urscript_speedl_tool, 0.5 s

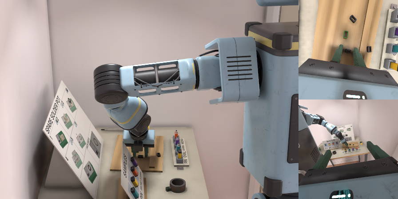R 549 604 1672, -99 10 3, 2 -7 100, 110. L -28 930 1632, 4 90 44, 100 0 -8, 33. Base. Camera 955, 0 40 92, 100 -1 0

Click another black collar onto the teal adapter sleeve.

speedl(in_tool([0.000, 0.000, 0.000, 0.00, 0.00, 0.00]), a=5) # right
rq_move(0) # right
speedl(in_tool([0.000, 0.000, 0.000, 0.00, 0.00, 0.00]), a=5) # left
rq_move(231) # left
set_base([0.000, 0.000, 0.000])
